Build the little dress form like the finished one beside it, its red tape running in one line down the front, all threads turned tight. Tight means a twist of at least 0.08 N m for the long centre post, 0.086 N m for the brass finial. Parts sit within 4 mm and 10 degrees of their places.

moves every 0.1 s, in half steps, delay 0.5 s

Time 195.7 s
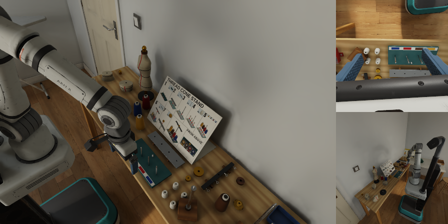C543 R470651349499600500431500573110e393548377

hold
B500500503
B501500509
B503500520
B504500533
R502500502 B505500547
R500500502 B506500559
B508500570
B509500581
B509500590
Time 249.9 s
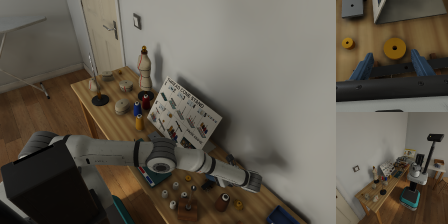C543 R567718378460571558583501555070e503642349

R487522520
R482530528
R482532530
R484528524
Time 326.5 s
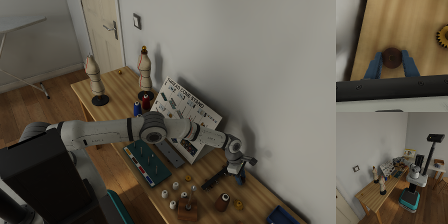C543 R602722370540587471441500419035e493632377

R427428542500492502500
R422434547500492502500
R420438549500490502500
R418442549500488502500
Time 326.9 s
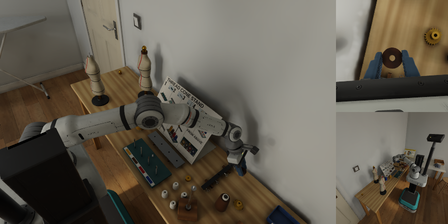C543 R596702374541587471442500419035e487608379

R416448548500488500500
R414452550500486500500
R413454554500486502500
R412456552502486502500
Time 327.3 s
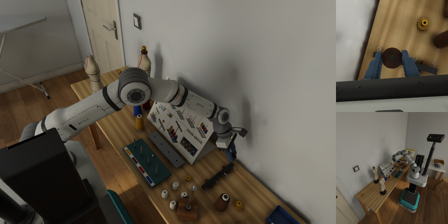C543 R580686384543587474447500415035e474586382

R412460552502484500500
R411460554500482500500
R411462556500482502500
R411464556500484502500
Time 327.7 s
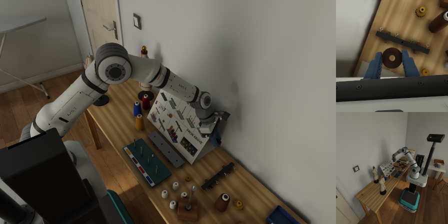C543 R562675394545586478456500410035e459571385

R409466553500484502500
R409468555500482500500
R409470555500482500500
R407470555500482502500
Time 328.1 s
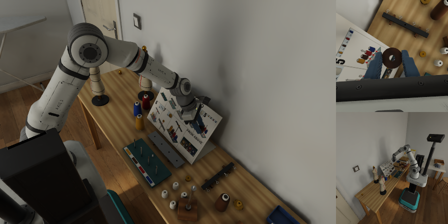C543 R542666406548586484467500405035e443559385

R407470557502482502500
R409472557502484502500
R409474557500484500500
R407474557500484500500
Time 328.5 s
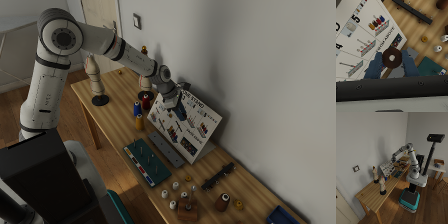C543 R523659418549586490480500402035e428552384

R407474557500484502500
R408476559500484502500
R408478559500486502500
R406478559502486502500
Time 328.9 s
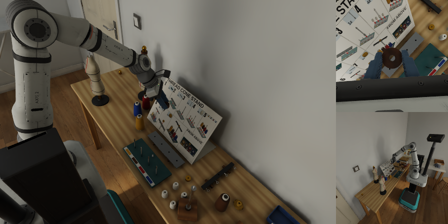C543 R503652429550587496492500400035e414548381

R406478559502488500500
R408478561500490500500
R408480563500490502500
R408482563500492502500
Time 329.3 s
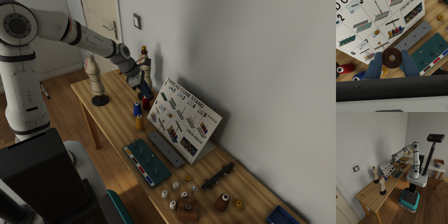C543 R483647442550587502504500400035e405546378

R408482561500494502500
R408482563
R408482565
R410484566
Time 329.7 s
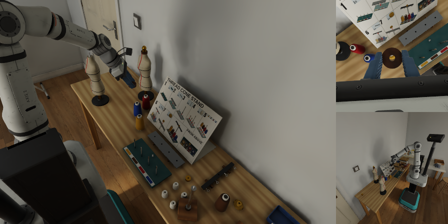C543 R462642454550586506512500401035e400545377

R410486566500502502500
R411488566500506500500
R413488566502512500500
R413488566502516502500
